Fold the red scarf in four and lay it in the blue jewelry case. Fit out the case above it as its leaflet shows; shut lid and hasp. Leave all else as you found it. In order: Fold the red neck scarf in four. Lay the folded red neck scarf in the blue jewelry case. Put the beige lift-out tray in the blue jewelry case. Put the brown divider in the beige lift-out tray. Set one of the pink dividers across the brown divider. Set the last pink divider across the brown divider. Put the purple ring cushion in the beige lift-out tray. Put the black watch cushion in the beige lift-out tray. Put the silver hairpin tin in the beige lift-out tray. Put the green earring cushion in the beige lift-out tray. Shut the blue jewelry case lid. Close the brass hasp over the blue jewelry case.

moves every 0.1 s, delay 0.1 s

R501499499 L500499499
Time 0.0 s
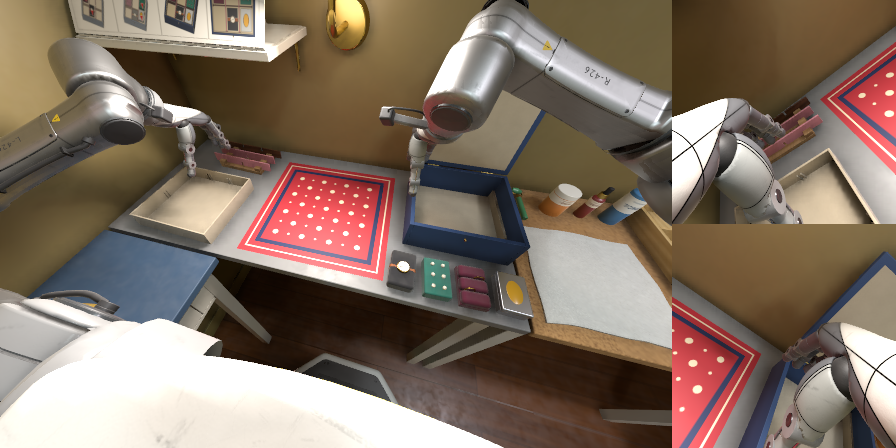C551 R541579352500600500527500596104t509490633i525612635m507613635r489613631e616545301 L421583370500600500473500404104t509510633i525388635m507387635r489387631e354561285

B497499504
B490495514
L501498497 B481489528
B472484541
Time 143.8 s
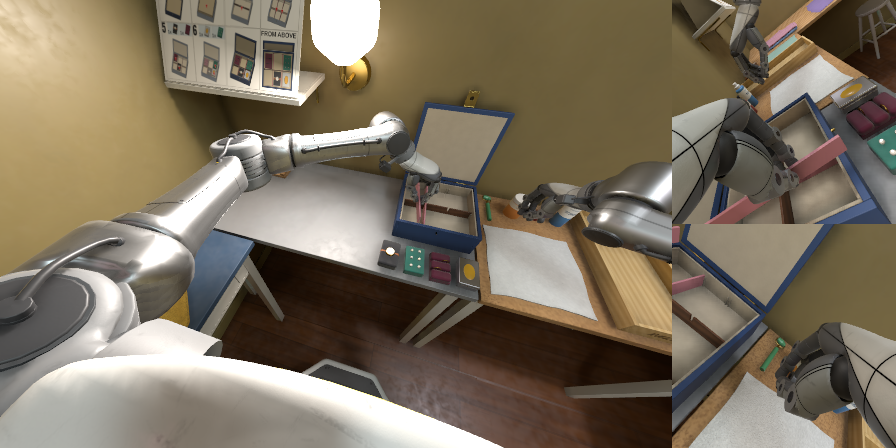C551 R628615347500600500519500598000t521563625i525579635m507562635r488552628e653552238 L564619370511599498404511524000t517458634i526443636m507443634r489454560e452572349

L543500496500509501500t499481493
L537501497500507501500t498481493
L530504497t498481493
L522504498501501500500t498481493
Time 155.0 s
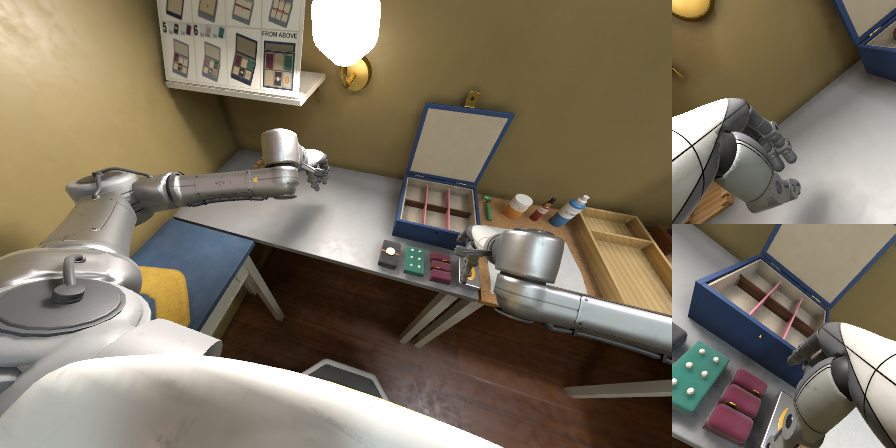C551 R580630327500600502531498595073t509490633i516611635m506547580r489544572e646578251 L486618386505599510462511408017t516466634i526433636m507433635r489457571e389579328

R497508501
hold
hold
hold
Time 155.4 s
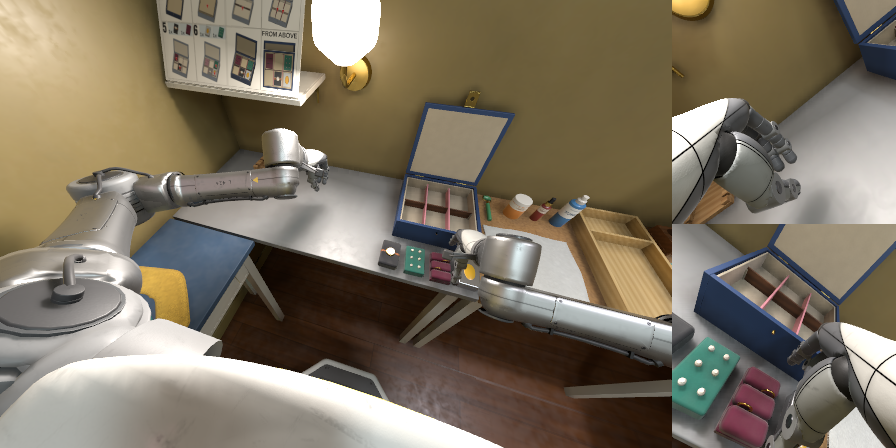C551 R579635328501600502531498595073t509490633i516611635m506547580r489544572e644582252 L486618386504599509462510408017t516466634i526433636m507433635r489457571e389579328

hold
hold
hold
L501499499
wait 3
R499502499
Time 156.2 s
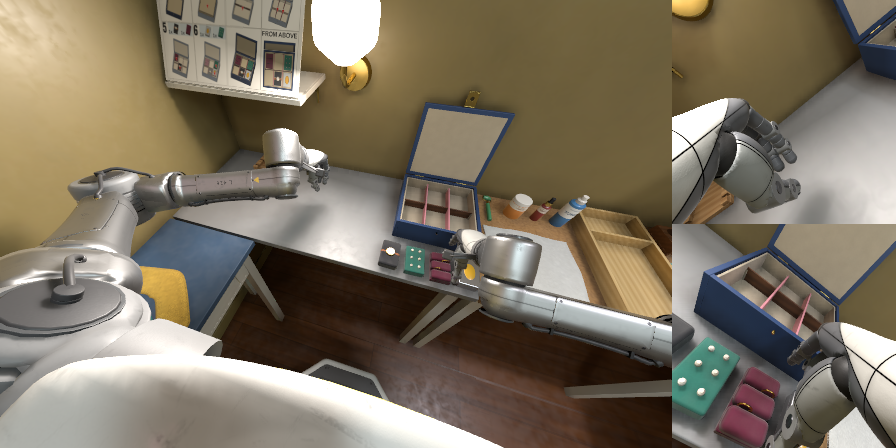C551 R579635328501600502531498595073t509490633i516611635m506547580r489544572e644582252 L486618386504599509462510408017t516466634i526433636m507433635r489457571e390579329

R499505498
R500508498500501500500
R500510499
R500512499
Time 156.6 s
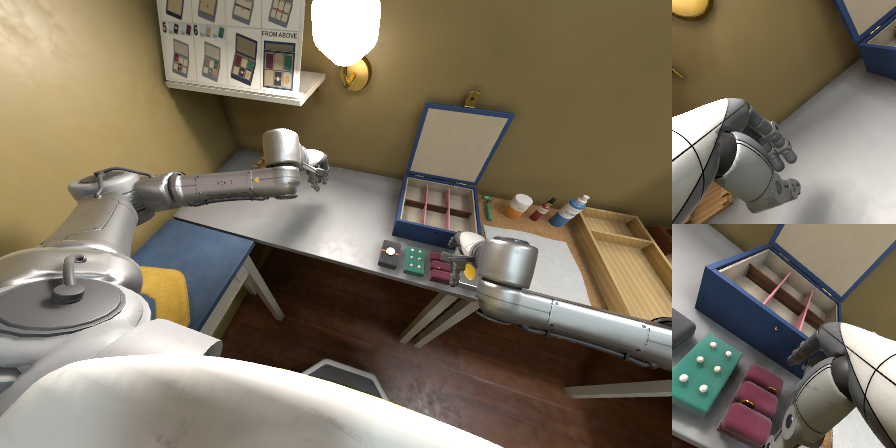C551 R579638328501600502532498595073t509490633i516611635m506547580r489544572e644583252 L486618386504599509462510408017t516466634i526433636m507433635r489457571e390579329

R500513499
R500512499
R500510499
hold
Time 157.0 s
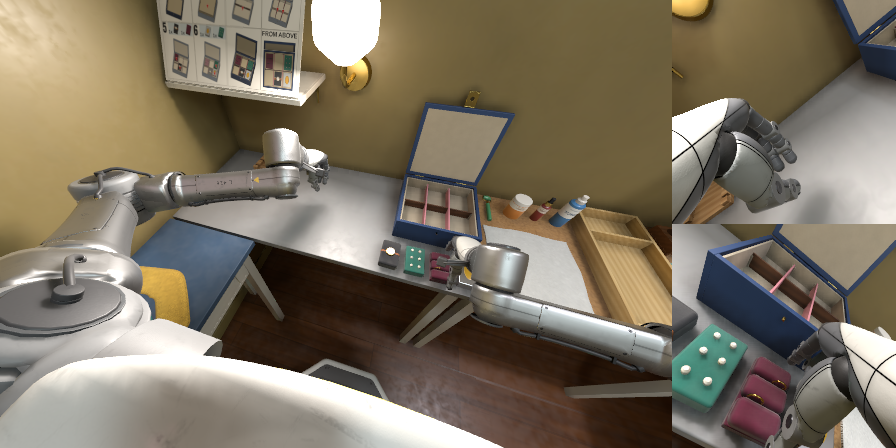C551 R579643328501600501532498595073t509490633i516611635m506547580r489544572e643587251 L486618386504599509462510408017t516466634i526433636m507433635r489457571e390579329

R500501499
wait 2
Rt501505501i500496501
Rt501509501i500493501
Rt502511500i500491500
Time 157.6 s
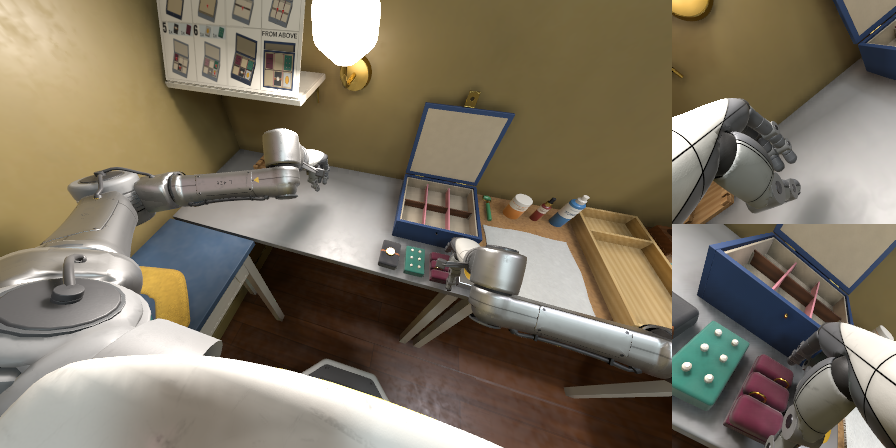C551 R579644328501600502532498595071t509491633i516610635m506547580r489544572e643587250 L486618386504599509462510408017t516466634i526433636m507433635r489457571e390579329

Rt502510500i500494499
Rt499504501i500499500r500500499
Rt500519502i501484503m500500497r500500497
Rt501534500i502466502
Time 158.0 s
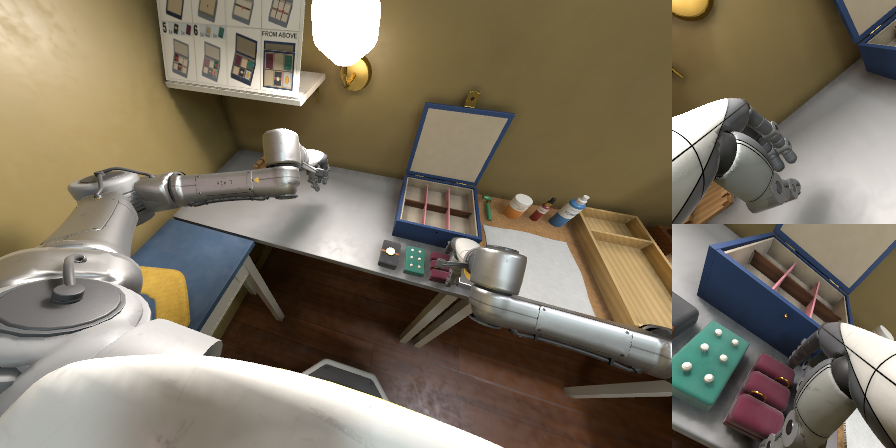C551 R579644328501600502532498595059t510500634i516603636m506547580r489544572e643587250 L486618386504599509462510408017t516466634i526433636m507433635r489457571e390579329

Rt501538498i502460500m500500496r500500497
Rt502540496i502459498m500500497r500500497
Rt501540496m500500497r500500497
Rt501540496m500500497r500500497
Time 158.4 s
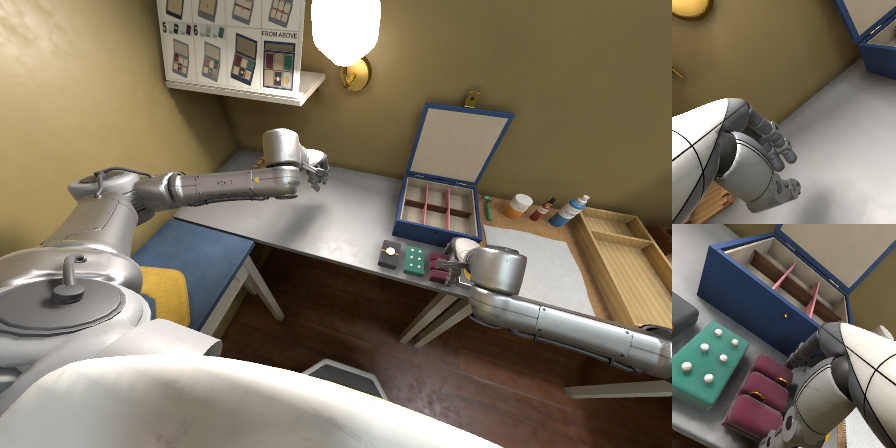C551 R579644328501600502532498595056t510501635i517601637m507547576r489544568e643587250 L486618386504599509462510408017t516466634i526433636m507433635r489457571e390579329

Rt502541496i501461498m500500497r500501497
Rt502541496i501462498m500500497r500501497
Rt502541496m500500497r500501497
Rt502541496m500500497r500501497
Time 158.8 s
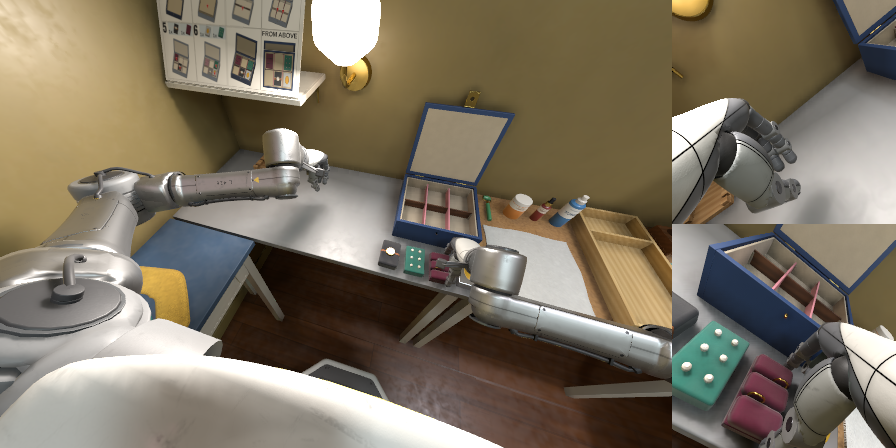C551 R579644328501600502532498595056t510501634i517600637m507547572r489545564e643587250 L486618386504599509462510408017t516466634i526433636m507433635r489457571e390579329

R499498499t502541496m500501497
R499491499t502541496r500501498
R499481499499500498500t502541496r500501499e501488511
R498469499499501494500t502541496m500501499e500484520
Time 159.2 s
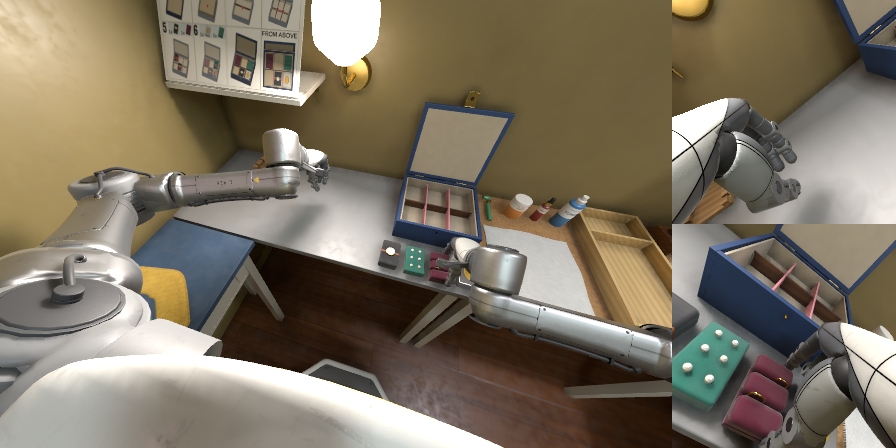C551 R578643328501600502532498595057t510501634i517600637m507548569r489546561e643587250 L486618386504599509462510408017t516466634i526433636m507433635r489457571e390579329

R496457500499501490500t502541496e495482530
R494454505499501488500t502541496e491483537
R493459514499501488500t502541496e486483542
R493471526499502490500t502541496
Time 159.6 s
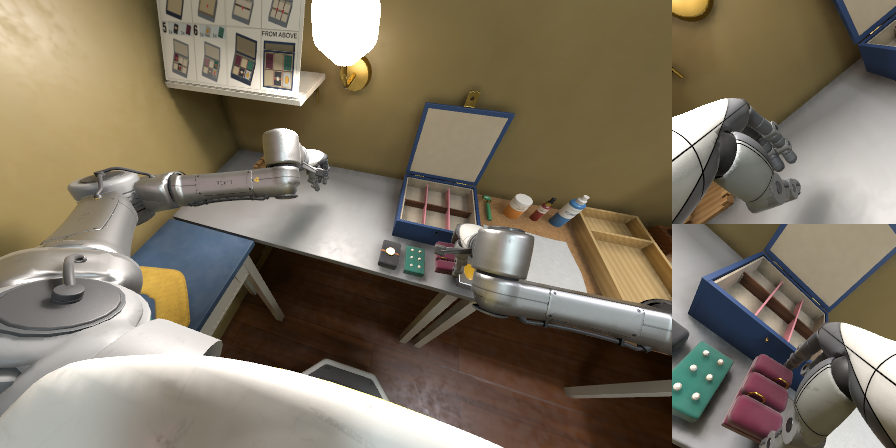C551 R578628328512599501533495594057t510501634i517600637m507549568r489546560e641580261 L486618386504599509462510408017t516466634i526433636m507433635r489457571e390579329

R494483540499501492500t502541496
R494492549499501494500t502541496
R494495551500501495500t502541496e477493536
R494495552501501495500t502541496e476491535
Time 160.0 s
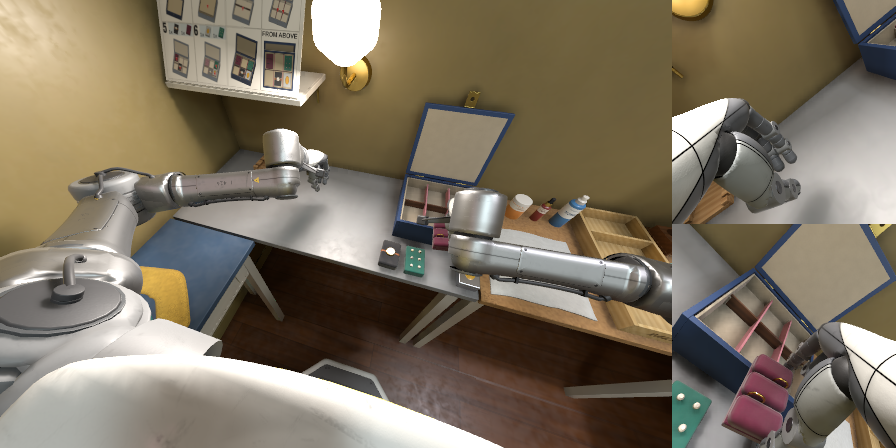C551 R576620343524597498534493594057t510501634i517600637m507549568r489546560e633577277 L486618386504599509462510408017t516466634i526433636m507433635r489457571e390579328

R494495552501500495500t502541496
R494496552500500495500t502541496
R494496551501500495500t502541496
R494496552501500495500t502541496e468492530
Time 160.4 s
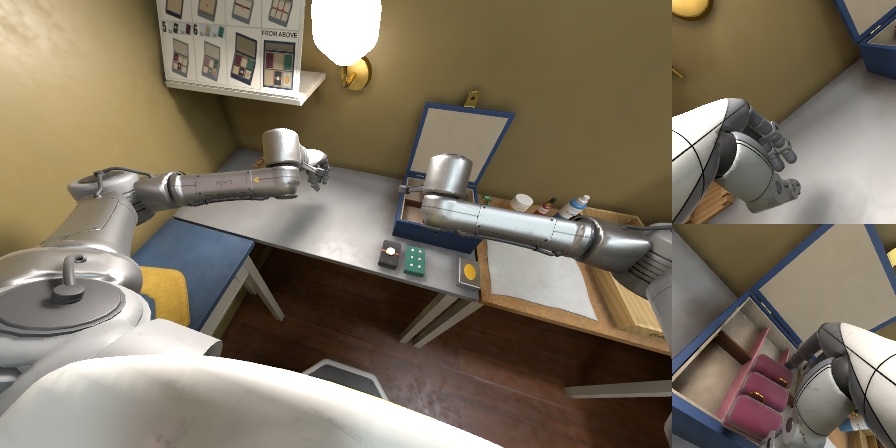C551 R574618365531595497534492594057t510501634i517600637m507549568r489546560e623573291 L486618386504599509462510408017t516466634i526433636m507433635r489457571e390579328

R495496552501500495500t502541496e467489529
R495498548502500495500t502541496
R496503540502500496500t502541496
R497508528t502541496
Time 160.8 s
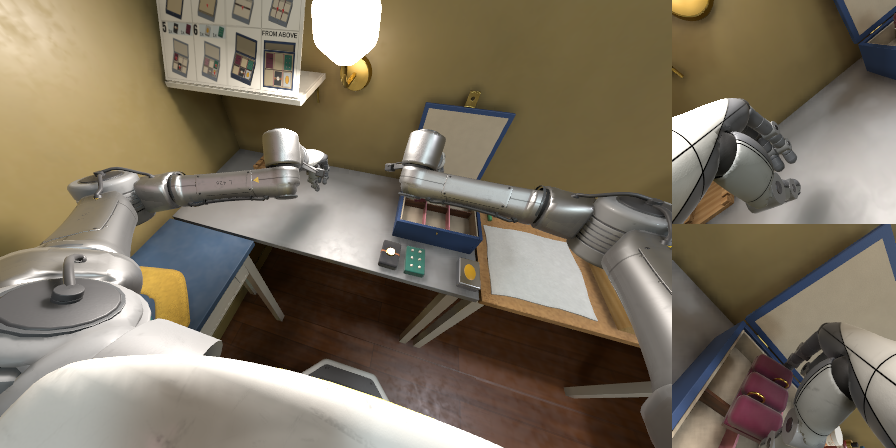C551 R571617386538593496534490593057t510501634i517600637m507549568r489546560e609569302 L486618386504599509462510408017t516466634i526433636m507433635r489457571e390579328

R499510514502500499500t503541496
R501509504t503541496
Rt503541496
Rt503541496
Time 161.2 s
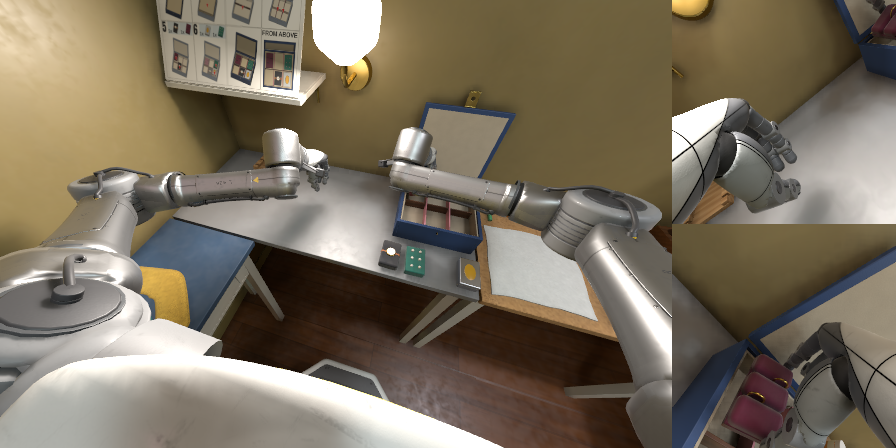C551 R571621394540592497535488593057t510501634i517600637m507549568r489546560e603571306 L486618386504599509462510408017t516466634i526433636m507433635r489457571e390579328

Rt503541496
Rt503541496
Rt503541496
Rt503541496
R502499498t503541496
Rt503541496
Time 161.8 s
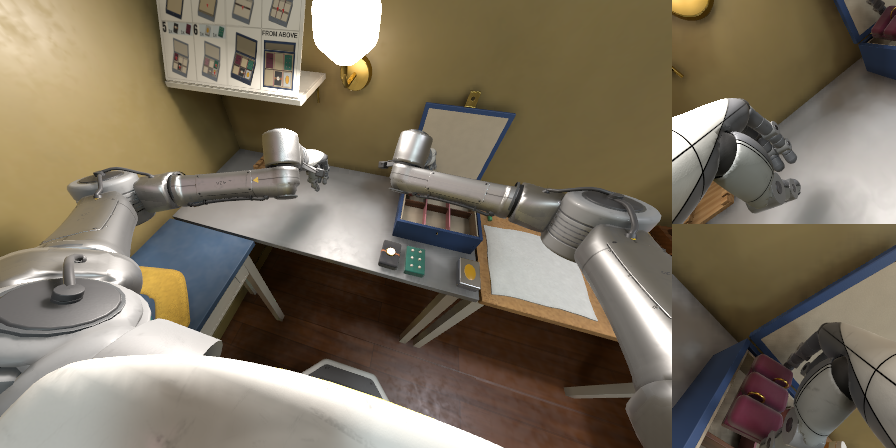C551 R571621394540592498534488593057t510501634i517600637m507549568r489546560e603571306 L486618386504599509462510408017t516466634i526433636m507433635r489457571e390579328

Rt503541496
Rt503541496
Rt503541496
R500500499t503541496
R500504499t503541496
R500509499t503541496
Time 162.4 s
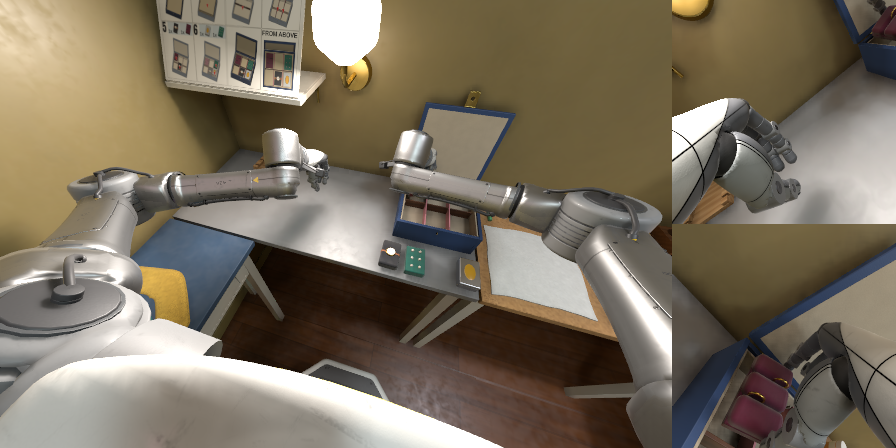C551 R571621394540592498534488593057t510501634i517600637m507549568r489546560e603571306 L486618386504599509462510408017t516466634i526433636m507433635r489457571e390579328

R500512499500499499500t503541496
R499513499t503541496
R500512498500500500500t503541496
R501509498t503541496
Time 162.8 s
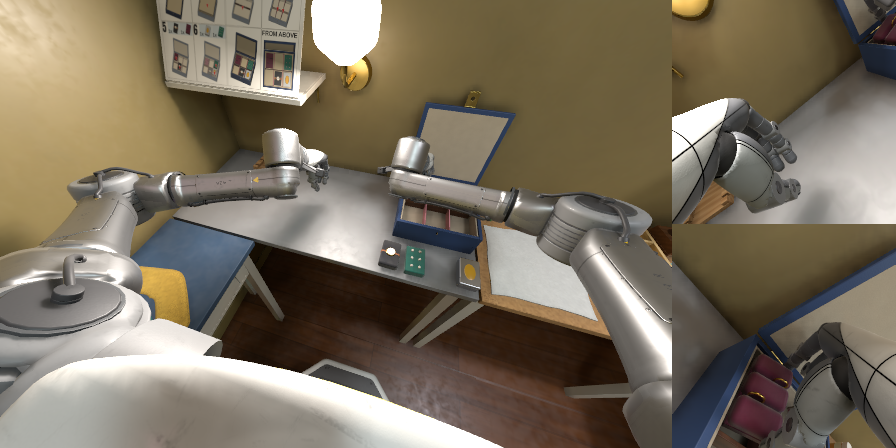C551 R571626394541591498533487593057t510501634i517600637m507549568r489546560e602574305 L486618386504599509462510408017t516466634i526433636m507433635r489457571e390579328

R501504498t503541496
Rt503541496e498498502
Rt503541496
Rt504541496i501462498
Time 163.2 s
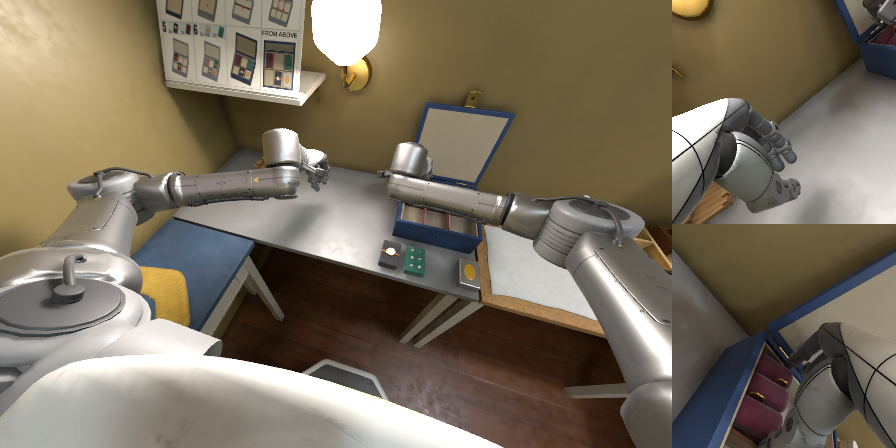C551 R571629394540591497534488593057t510501634i517600637m507549568r489546560e602575305 L486618386504599509462510408017t516466634i526433636m507433635r489457571e390579328

Rt502531499i500471500
R501499499t501510501i500490501
Rt500499500i501500500
Ri501500500
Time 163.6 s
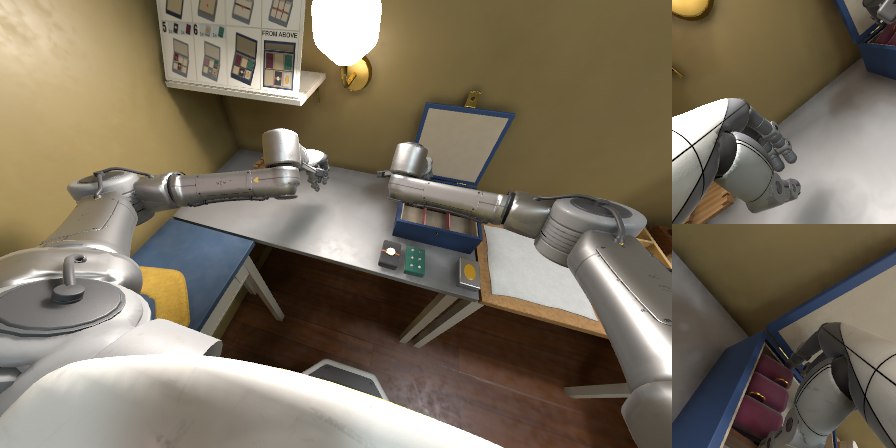C551 R571629394540592498534488593058t510501634i517601637m507549568r489546560e602575305 L486618386504599509462510408017t516466634i526433636m507433635r489457571e390579328

Ri500501500
Rt500501500i500501500
Rt500499501i500503500
Rt499494500i500507499m500499504r500499503
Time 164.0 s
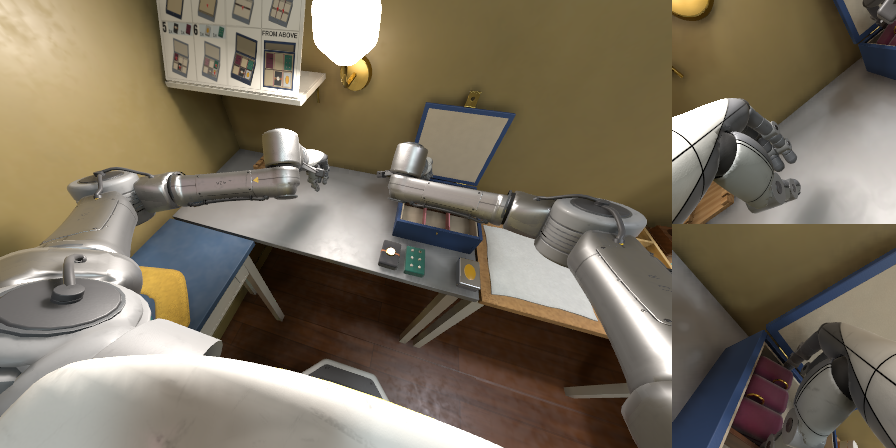C551 R571629394540592497534488593061t510498634i517601637m507549568r489546560e602575305 L486618386504599509462510408017t516466634i526433636m507433635r489457571e390579328

Rt499492499i499511497m500498507r500499506
Ri499514496m500498508r500499506
Rt500497499i499516495m500499507r500499506
Ri499518494m500500505r500499505
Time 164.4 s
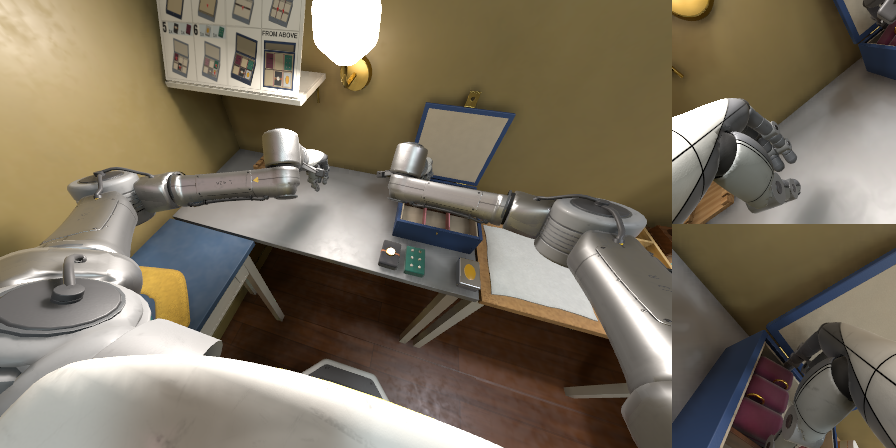C551 R571629394540592497534488593068t509490633i517602637m507547574r489545565e602575305 L486618386504599509462510408017t516466634i526433636m507433635r489457571e390579328

Ri499519493m500501504r500499504
Ri499519492
Ri500519492m500500501
Ri500502499
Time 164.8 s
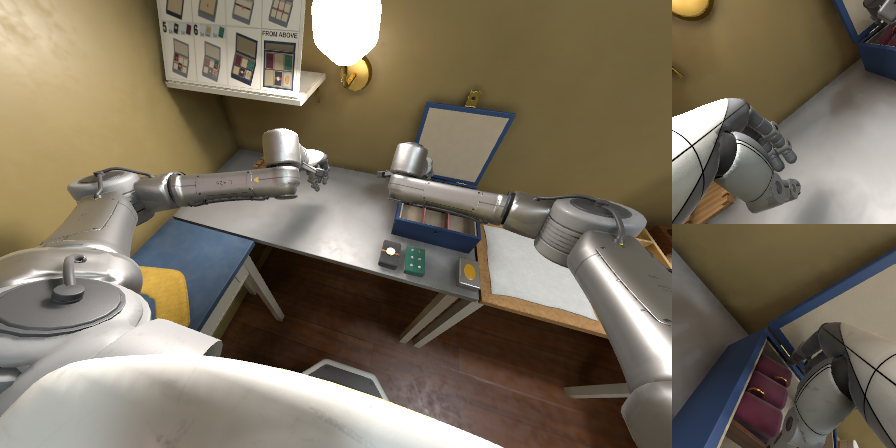C551 R571629394540592497534488593075t509490633i516615633m507547580r489544571e602575305 L486618386504599509462510408017t516466634i526433636m507433635r489457571e390579328

Ri501499500
Ri501499501
Ri500499500
hold
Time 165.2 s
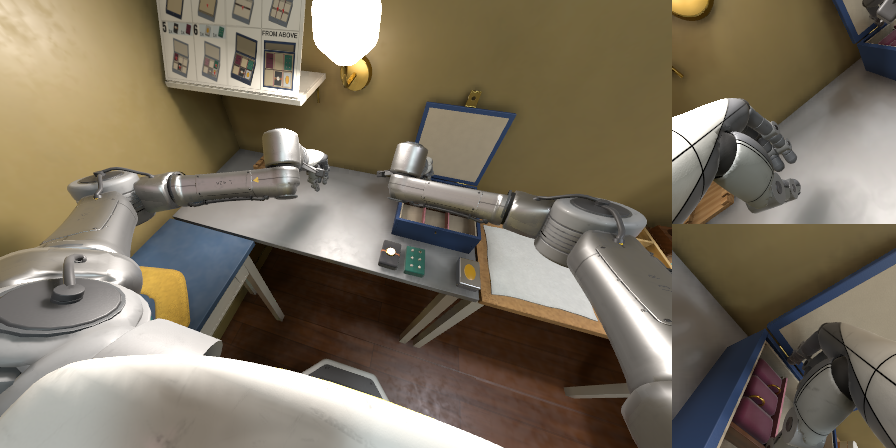C551 R571629394540592497534488593074t509490633i516612634m507547580r489544571e602575305 L486618386504599509462510408017t516466634i526433636m507433635r489457571e390579328

Ri500499500
hold
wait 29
R500494498
R500488498
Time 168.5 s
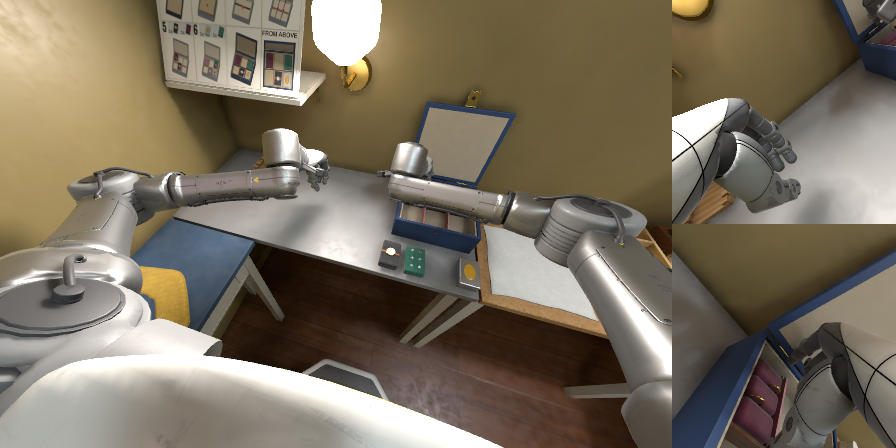C551 R571629394540592497534488593074t509490633i516612634m507547580r489544571e602575305 L486618386504599509462510408017t516466634i526433636m507433635r489457571e390579328

R499479495
R498475491500500501500
R493478480500500503500
R488485469500500505500e513498493
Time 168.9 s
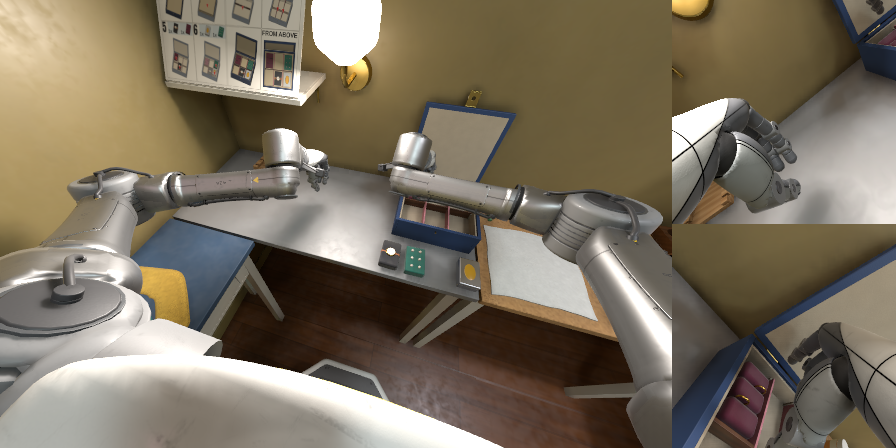C551 R570621392539592498534488593074t509490633i516612634m507547580r489544571e604572305 L486618386504599509462510408017t516466634i526433636m507433635r489457571e390579328

R483493458500501507500e516506488
R480499450500501508500e516511486
R478503446500501509500e514516485
R479503447500501509500e511519485
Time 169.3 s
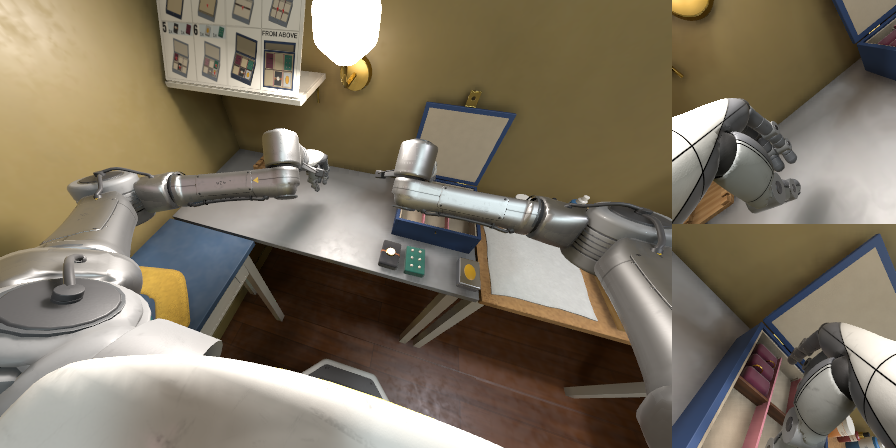C551 R562619374530595499535490593074t509490633i516612634m507547580r489544571e611573300 L486618386504599509462510408017t516466634i526433636m507433635r489457571e390579328

R478503447500501509500e508520486
R478504447500501509500e507517487
R478503447499500509500e508503492
R478505448499500509500e508491497
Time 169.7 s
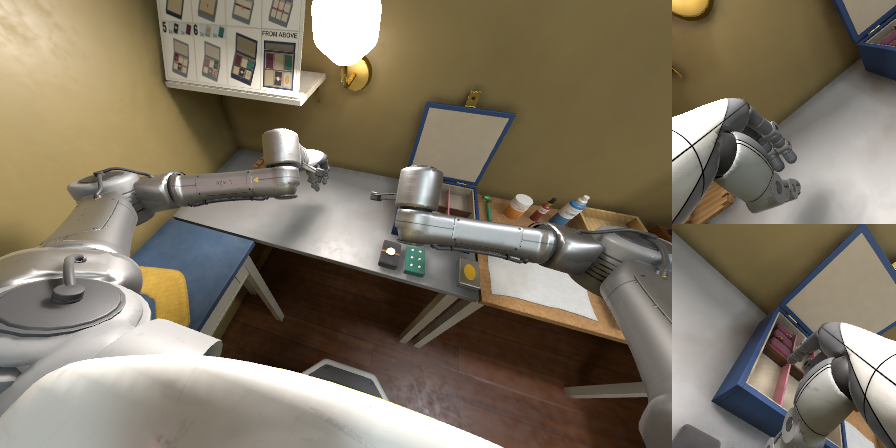C551 R552620353517599501537493593074t509490633i516612634m507547580r489544571e615581294 L486618386504599509462510408017t516466634i526433636m507433635r489457571e390579328

R482510457499501508500e505497497
R485517467499501508500e503511492
R491525482499500507500e503519488
R495530494500500505500e502519488
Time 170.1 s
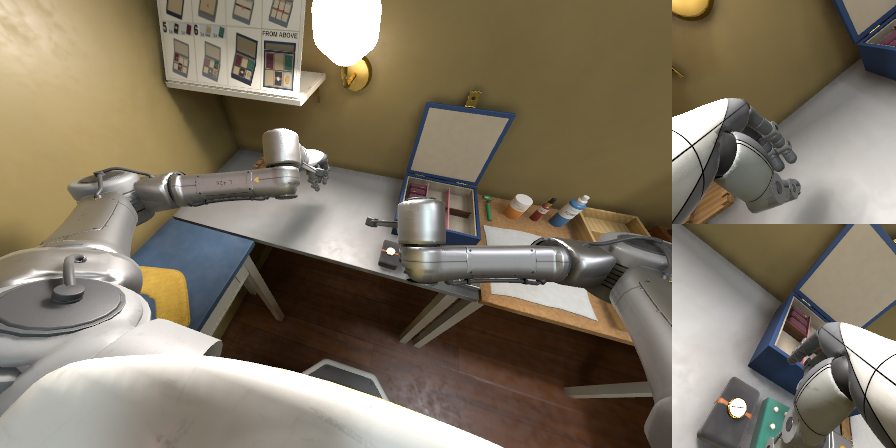C551 R545625337506600501538497592074t509490633i516612634m507547580r489544571e618581292 L486618386504599509462510408017t516466634i526433636m507433635r489457571e390579328

R498525500500500504500e501514491
R499518501
hold
R500502499
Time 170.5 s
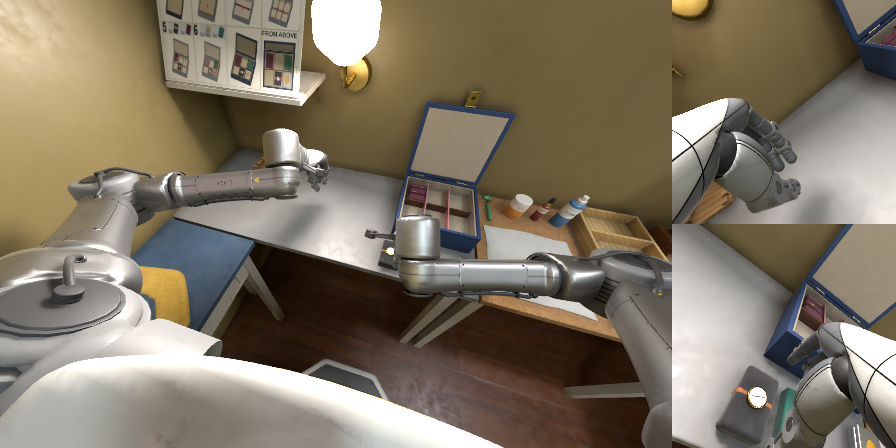C551 R544635338501600501538499592074t509490633i516612634m507547580r489544571e618587288 L486618386504599509462510408017t516466634i526433636m507433635r489457571e390579328

hold
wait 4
R500499500
hold
hold
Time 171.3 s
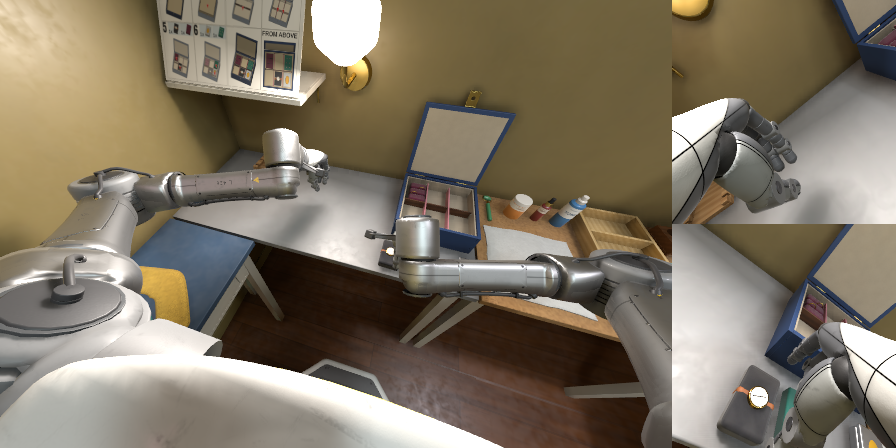C551 R543635338501600501538499593074t509490633i516612634m507547580r489544571e618588288 L486618386504599509462510408017t516466634i526433636m507433635r489457571e390579328

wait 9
R500503499
R501506499500500501500
R501509499
R501510500
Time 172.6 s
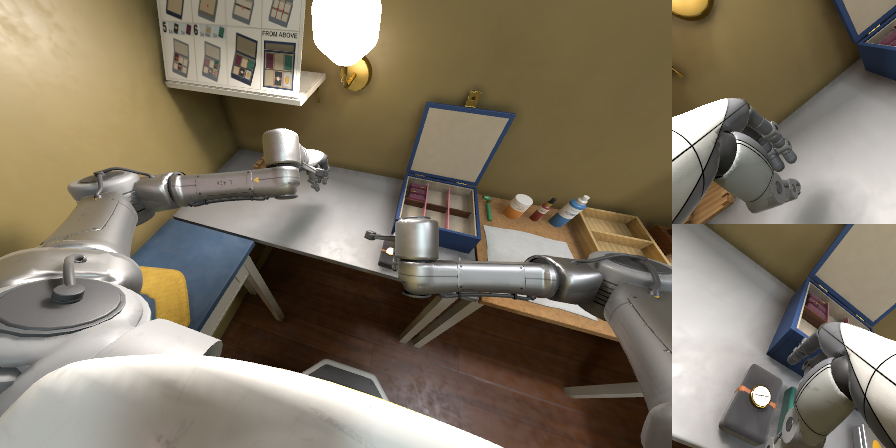C551 R544637338500600501538499593074t509490633i516612634m507547580r489544571e618589287 L486618386504599509462510408017t516466634i526433636m507433635r489457571e390579328

R500512499
R500513499
R501512499501501500500
R501510499
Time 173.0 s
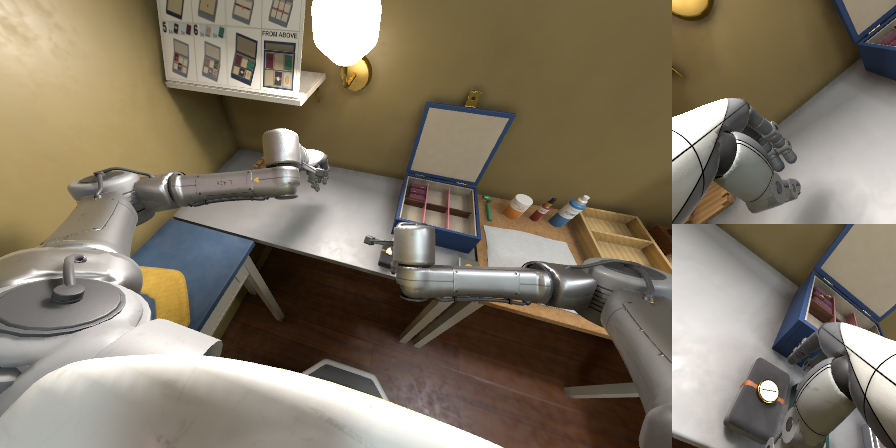C551 R543642338500600501538499592074t509490633i516612634m507547580r489544571e618591286 L486618386504599509462510408017t516466634i526433636m507433635r489457571e390579328

R500506499
R500502499
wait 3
Rt501505501i500493502
Rt501508501i500489502
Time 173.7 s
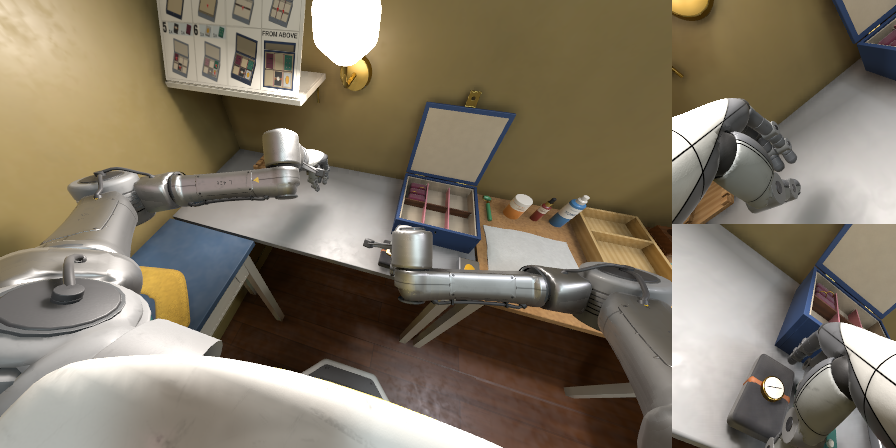C551 R543644338500600501539499592074t509490633i516612634m507547580r489544571e618593285 L486618386504599509462510408017t516466634i526433636m507433635r489457571e390579328

Rt502511501i500487501
Rt502511500i500495500
Rt501504500i500497500
Rt500506501i500492501
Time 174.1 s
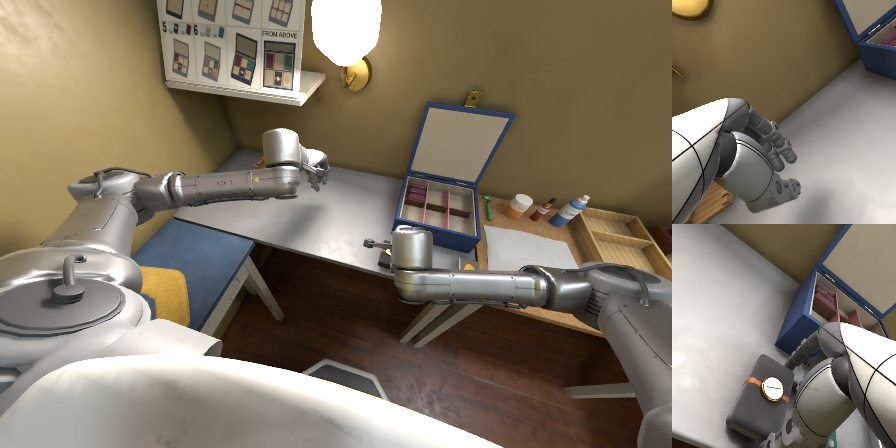C551 R543644338500600501539499592058t510500634i516601635m507547580r489544571e618593285 L486618386504599509462510408017t516466634i526433636m507433635r489457571e390579328

Rt500520501i501474500m500500497r500500498
Rt501536498i502462497r500500497
Rt502542496i503459495m500500496
Rt502544495i503459494m500500497r500500497
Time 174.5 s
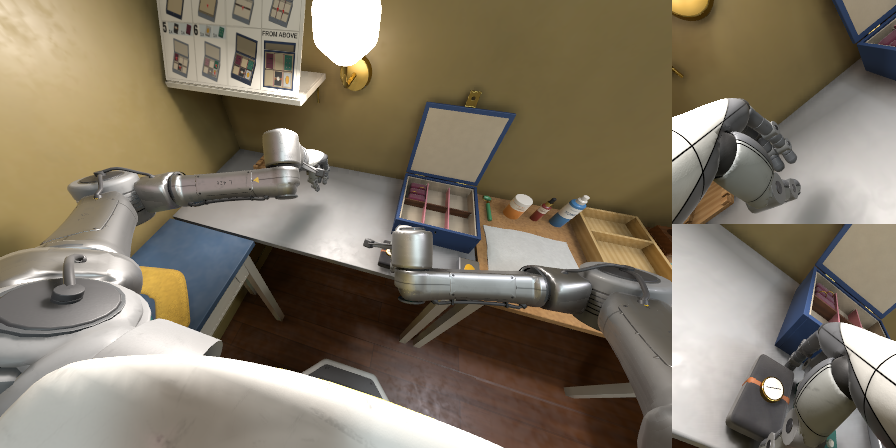C551 R543644338500600501539499592056t510500634i516598636m507547578r489544569e618593285 L486618386504599509462510408017t516466634i526433636m507433635r489457571e390579328

Rt502542495m500500497r500500497
Rt502541496i503460495m500500497
Rt502540496i503461495m500500497r500501497
Rt501538497i502463496m500500497r500501497
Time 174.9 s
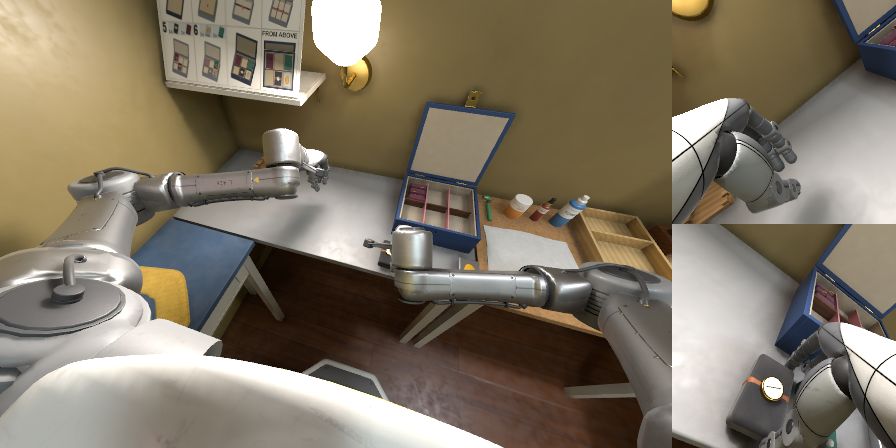C551 R543644338500600501539499592055t510501634i517598636m507547574r489544566e618593285 L486618386504599509462510408017t516466634i526433636m507433635r489457571e390579328

Rt502537497m500500497
Rt502537497i502464496m500500497r500501497
R501498499t502537497i502464496m500501497
R500492499t502537497r500501498e501493504
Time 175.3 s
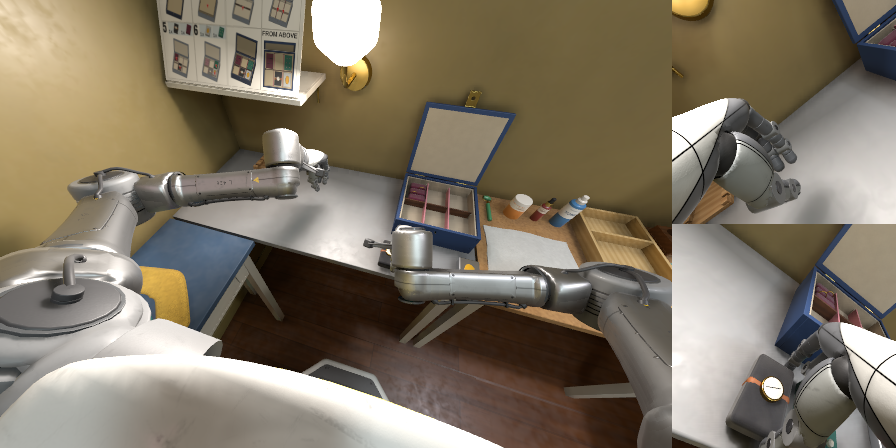C551 R543644338500600501539499592055t510501634i517598636m507547570r489545562e618593285 L486618386504599509462510408017t516466634i526433636m507433635r489457571e390579328

R500484499499499499500t501536497m500501499r500501499
R498471500497499495500t502536497
R498460501495499492500t502536497i502465496e490474524
R499455504494499491500t502536497e490457531
